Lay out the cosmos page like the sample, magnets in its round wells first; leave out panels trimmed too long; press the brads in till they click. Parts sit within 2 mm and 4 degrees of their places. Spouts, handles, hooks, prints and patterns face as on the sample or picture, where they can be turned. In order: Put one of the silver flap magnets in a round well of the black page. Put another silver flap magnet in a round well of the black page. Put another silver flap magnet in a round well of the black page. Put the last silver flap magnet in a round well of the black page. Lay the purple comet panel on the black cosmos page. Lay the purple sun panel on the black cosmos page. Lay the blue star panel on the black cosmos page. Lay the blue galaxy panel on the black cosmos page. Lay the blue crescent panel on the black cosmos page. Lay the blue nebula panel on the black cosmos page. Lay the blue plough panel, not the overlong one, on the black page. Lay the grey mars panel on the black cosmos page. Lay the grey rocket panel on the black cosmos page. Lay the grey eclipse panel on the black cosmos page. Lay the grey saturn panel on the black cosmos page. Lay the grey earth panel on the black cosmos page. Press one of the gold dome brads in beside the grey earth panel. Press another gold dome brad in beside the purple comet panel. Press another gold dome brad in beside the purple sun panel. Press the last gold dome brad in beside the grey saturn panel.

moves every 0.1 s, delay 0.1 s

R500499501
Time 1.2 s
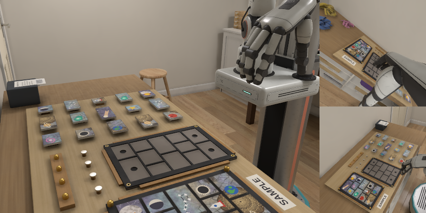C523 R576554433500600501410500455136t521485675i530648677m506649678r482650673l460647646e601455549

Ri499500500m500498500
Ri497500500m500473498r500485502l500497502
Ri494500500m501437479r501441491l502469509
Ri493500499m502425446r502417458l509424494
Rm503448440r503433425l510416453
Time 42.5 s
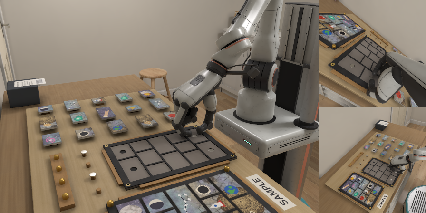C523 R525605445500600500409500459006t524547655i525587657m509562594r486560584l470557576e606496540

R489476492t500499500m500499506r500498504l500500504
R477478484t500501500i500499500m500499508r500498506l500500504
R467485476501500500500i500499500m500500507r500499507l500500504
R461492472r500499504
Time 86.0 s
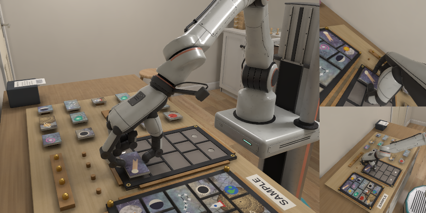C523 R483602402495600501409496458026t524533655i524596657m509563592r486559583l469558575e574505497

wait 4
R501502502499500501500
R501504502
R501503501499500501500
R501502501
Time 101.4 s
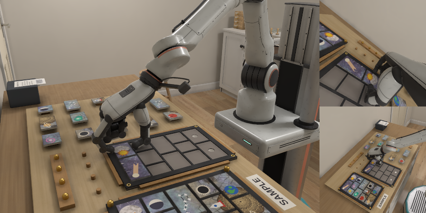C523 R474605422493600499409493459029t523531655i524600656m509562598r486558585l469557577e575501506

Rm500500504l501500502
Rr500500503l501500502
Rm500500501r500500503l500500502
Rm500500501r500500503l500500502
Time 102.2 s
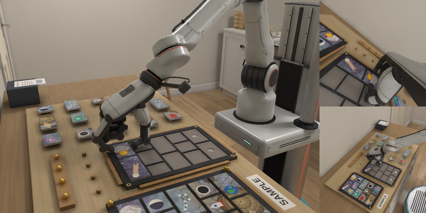C523 R474604422493600499409493459028t523532654i523600656m509562605r486558592l469556583e575501506

R500477518i500501501r500499501l501499501
R501480531
R501487542500500499500
R501493548500500498500
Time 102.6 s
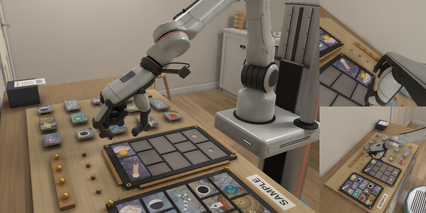C523 R474596429492600499409493459029t523531656i523602658m509562605r486557594l470556584e580499512

R501496548500500498500
R501499549501500498500
R501499550
R501499549501500498500
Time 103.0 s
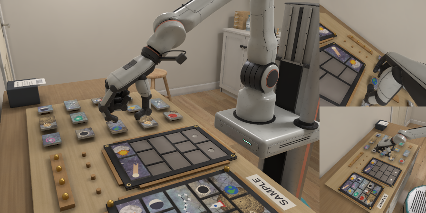C523 R475595450495600499409495459029t523531656i523602658m509562605r486557594l470555584e587496522

R501499549
R500500549501501498500
R501500549
R501500545501500498500
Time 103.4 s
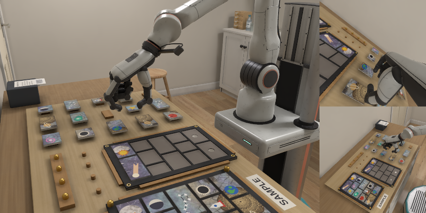C523 R475594470497600499409496459029t523531656i523602658m509562605r486557594l470555584e594495527

R500500540
R500501532502500498500
R501503526
R500505517
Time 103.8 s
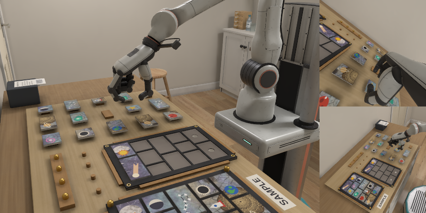C523 R476595488499600499409498459029t523531656i523602658m509562605r486557594l470555584e599495529

R500507511
R500505505
R501503502
hold
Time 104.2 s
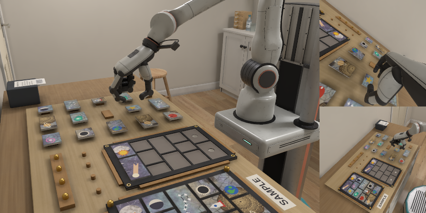C523 R476597493500600500409500459029t523531656i523602658m509562605r486557594l470555584e598495529

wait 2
R500499500
hold
R500500499
hold
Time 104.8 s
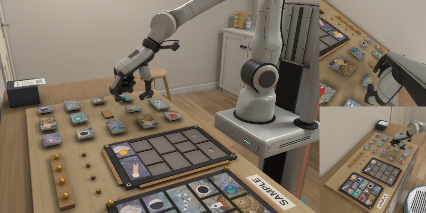C523 R476597493500600500409500459029t523531656i523602658m509562605r486557594l470555584e598495529

hold
hold
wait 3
R501508500
R501517500
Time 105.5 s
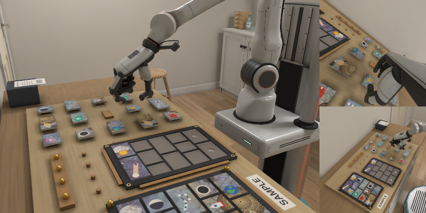C523 R476598492499600500409500459029t523531656i523602658m509562605r486557594l470555584e598495529

R501517500500499499500
R501510500
R501505501
R501503501
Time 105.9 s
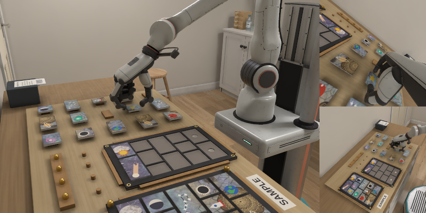C523 R476604492501600500409501458029t523531656i523602658m509562605r486557594l470555584e595495528

hold
hold
R500499500t500503498i500498498
Rt500505498i500496498
Ri500496499
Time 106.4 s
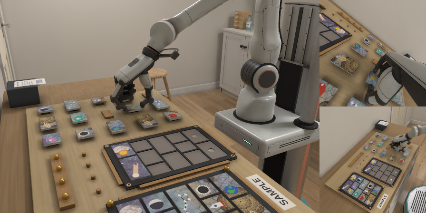C523 R476605492500600500409500458028t523532656i523601657m509562605r486557594l470555584e595495528

Rt501504500i501495500
Rt500501500i500499500
Rt500504499i500497499m500500497r500501497l500500498
Rm500499495r500500496l501500496
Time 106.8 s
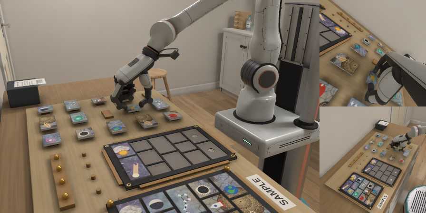C523 R476604492500600500409500458024t524535655i524598657m509562605r486557594l470555584e595495528

Ri501496498r500500496
Rm500500495r500500496l501501496
Rm500500495r500500496l500501496
Rm500500496r500501496
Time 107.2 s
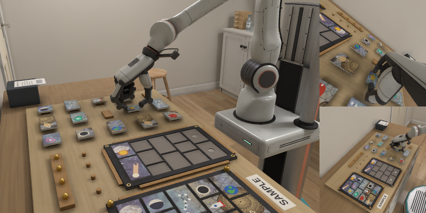C523 R476605492500600500409500458024t523535655i524599656m509561598r486557588l470556579e595495528

R500499501m500501496r500501497l500501497
R500495501
R501489499m500501498r499502498l500501499
R503481493
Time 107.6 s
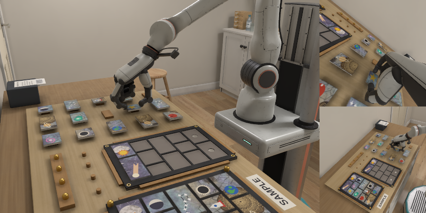C523 R476603492500600500409500458024t523535655i524599656m509562594r486558584l470557576e595495528

R505477484
R508480470500500501500
R510487459
R512493452500500501500
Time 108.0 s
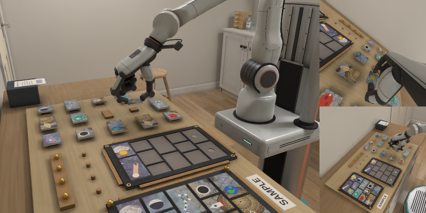C523 R479595483499600500409500459025t523535655i524599656m509563593r486559583l469558575e599495529

R512496452500500501500
R513499451
R513500451499500501500
R513500452499500502500
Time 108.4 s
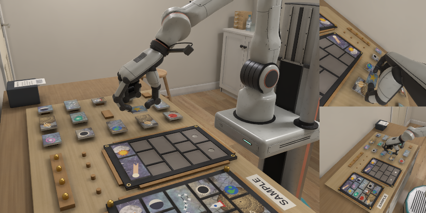C523 R483594462498600502409499459025t523535655i524599656m509563593r486559583l469558575e597495528

R513499452
R513500452499500501500
R513500452
R513500453499499501500
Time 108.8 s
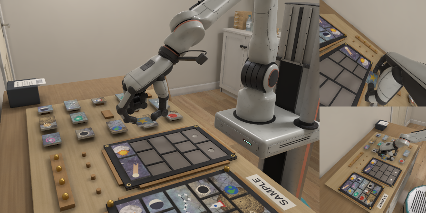C523 R489594441496600502409497459025t523535655i524599656m509563593r486559583l469558575e592495524

R513499453499499501500
R513500452499500501500
R512502454499500502500
R511506458
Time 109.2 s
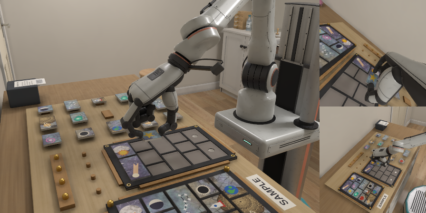C523 R494594419494600502409495459025t523535655i524599656m509563593r486559583l469558575e587497515

R510508464499500501500
R508510472499500501500
R505512480
R503512489499500501500
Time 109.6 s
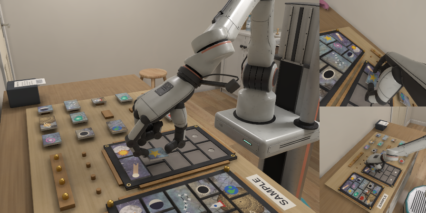C523 R497598404492600502409494459025t523535655i524599656m509563593r486559583l469558575e583500504

R502509496
R501505500
R500503501
hold
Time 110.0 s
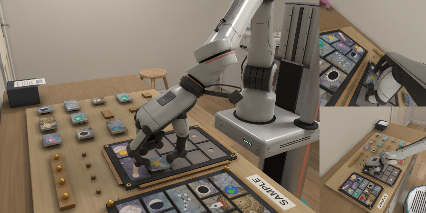C523 R498602402491600502409493459025t523535655i524599656m509563593r486559583l469558575e581501501

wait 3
Rt501505498r500501499
R501498503
hold
hold
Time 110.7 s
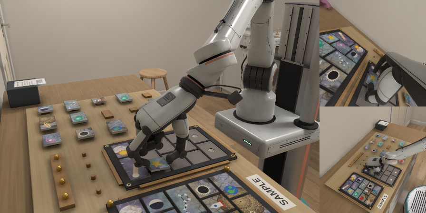C523 R498602402491600502409493459024t524535655i524599656m509563593r486560583l469558575e581501501

hold
hold
hold
R500499501
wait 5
R502502502500499500500
R503505502500498501500
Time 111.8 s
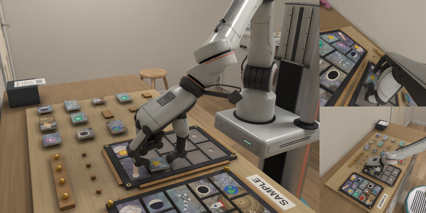C523 R498602402491600502409493459024t524535655i524599656m509563593r486560583l469558575e581501501

R502505502
R501503501
R502501501
R503500500t500503499i500497499
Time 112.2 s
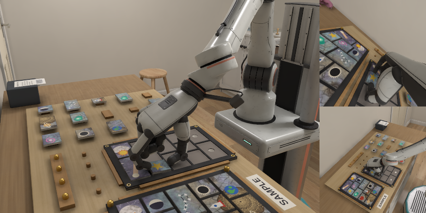C523 R499605402490600502410492457024t524535655i524599656m509563593r486560583l469558575e581501501

Rt500501500i500499500
Rt500499500i500501500
Rt500498500
Ri500502500
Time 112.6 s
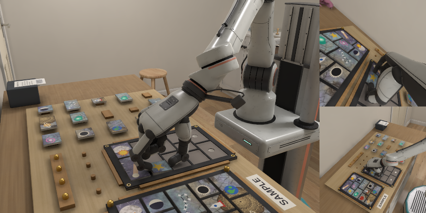C523 R499605402490600502410492457025t524535655i524599657m509563593r486560583l469558575e582501501

Rt500498500i500501500m500499505r500498504l500499502
Rm500499508r500497505
Rm500500508r500499503l501497505
Rm500500506r500500503l502497505
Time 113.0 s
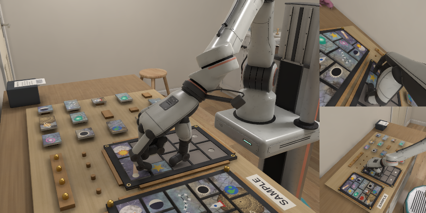C523 R499605402490600502410492457027t524533655i524601657m509561600r486558587l469557577e582501501

Rm500500504r500500503
Rr500500503l501500502
R501498502t499500500r500500503l500501502
R501494502m500500501r500500503
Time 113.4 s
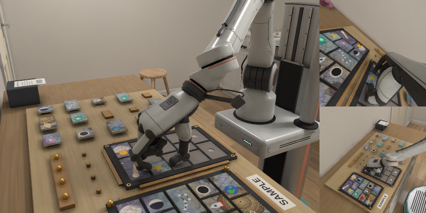C523 R499605402490600502410492457027t524533655i524601657m509562605r486558590l470554582e582501501

R499488502t499498501i499501501l500501502
R493481504r500499502
R484476508500500499500t500499501
R471479514
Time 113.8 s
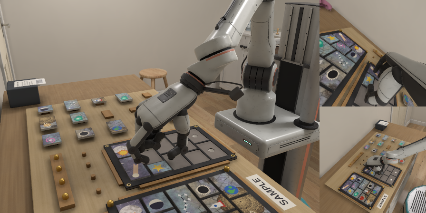C523 R497599403490600502410492457029t523531655i523602657m509562606r486557594l470555585e582501502

R460486519500500499500
R454493522
R453496522499501499500
R454498521499501499500
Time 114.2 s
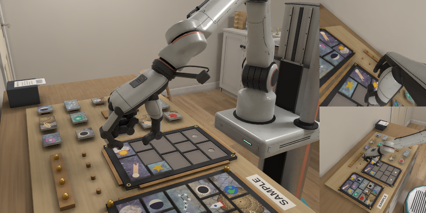C523 R480594411493600502410494457029t523531656i523602658m509562606r486557594l470555585e578501504

R454499522499500499500
R454499523499500499500
R455498522
R453498522500501500500
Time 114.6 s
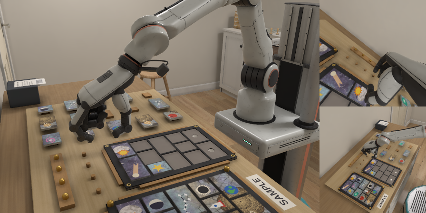C523 R460594420496600501410496457029t523531656i523602658m509562606r486557594l470555585e568504503

R454499522500501499500
R454499522
R455499521499501500500
R459499520499501500500
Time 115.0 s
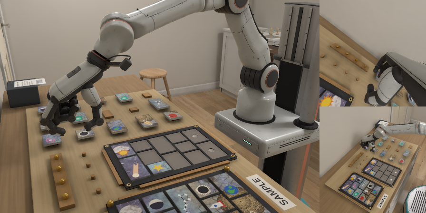C523 R440594429498600501409499458029t523531656i523602658m509562606r486557594l470555585e556511501

R463500518499500499500
R470501514
R476503511
R485505508500501500500
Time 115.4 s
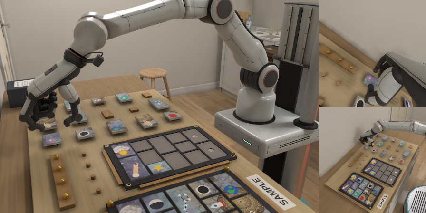C523 R424595435500600500409500458029t523531656i523602658m509562606r486557594l470555585e545519501

R492506505
R497505502
R500502501
hold
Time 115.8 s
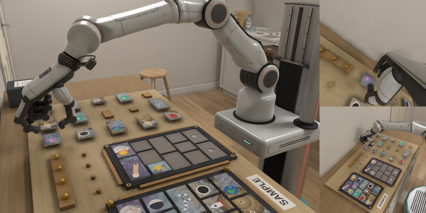C523 R421597437501600500409501459029t523531656i523602658m509562606r486557594l470555585e541522501

hold
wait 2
R501499499
hold
hold
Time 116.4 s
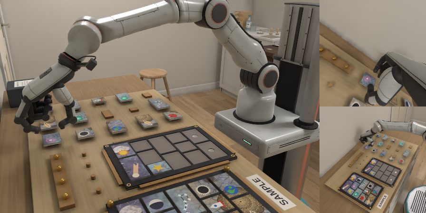C523 R421597437500600500409500459029t523531656i523602658m509562606r486557594l470555585e541522501

hold
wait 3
R501509501
R501517501
R501517501500499500500
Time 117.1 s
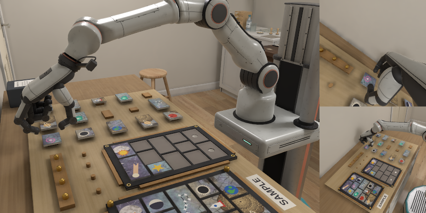C523 R421599437500600500409500459029t523531656i523602658m509562606r486557594l470555585e541522500

R501509501
R501504502
R501502501
hold
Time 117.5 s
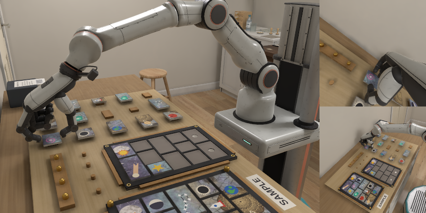C523 R421604437500600500409500458029t523531656i523602658m509562606r486557594l470555585e541523500

hold
Rt500503499i500498499
Rt501505499i501495499
hold
Rt501504500i501495500
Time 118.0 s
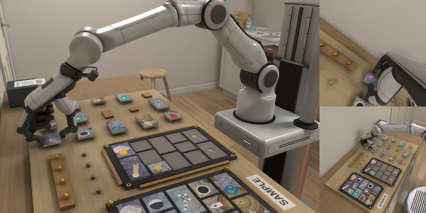C523 R421604437500600500409500458025t523534655i523599657m509562606r486557594l470555585e541523500

Rt500502499i500498499
Rt500504498i500496498m500500496r500501497l500501497
Rm500499495r500500496l501500496
Rt500505499m500500495r500500496l501501496
